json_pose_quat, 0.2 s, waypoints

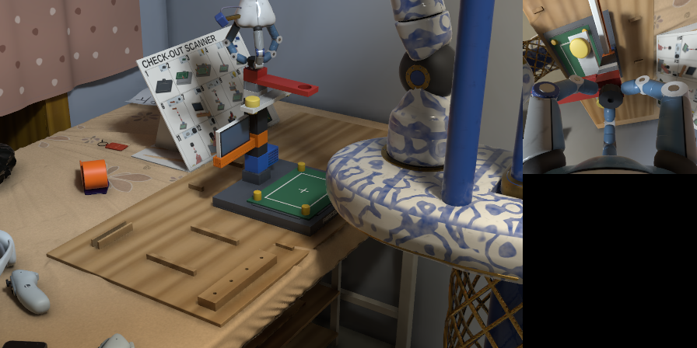R 480 -62 311, 0 -1 -100, 67 -74 1, 36, tips 0 -27 132, 23 13 132, -23 13 132. Base. Camera -429 1369 829, 48 -77 -42, -85 -53 -1
{"arm": {"position": [0.480, -0.062, 0.311], "rotation": [0.004, 0.933, 0.359, -0.001], "gripper": 0.036, "thumb": [0.000, -0.027, 0.132], "index": [0.023, 0.013, 0.132], "middle": [-0.023, 0.013, 0.132]}, "base": [0.000, 0.000, 0.000]}

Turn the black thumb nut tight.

{"arm": {"position": [0.480, -0.063, 0.312], "rotation": [0.004, 0.811, 0.585, 0.000], "index": [0.022, 0.012, 0.132]}}
